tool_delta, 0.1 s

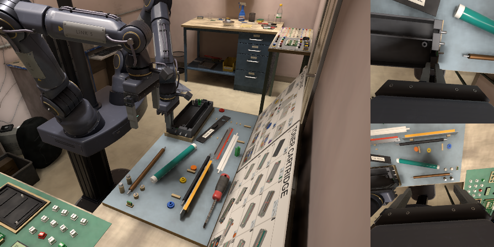R -126 376 624, 0 100 0, -42 0 -91, 110. L -77 567 852, 1 100 0, -41 0 -91, 11. Base. Camera 636, -1 55 83, 100 2 0

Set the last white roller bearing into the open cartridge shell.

R500500500 L500500500500500500507 B500500500
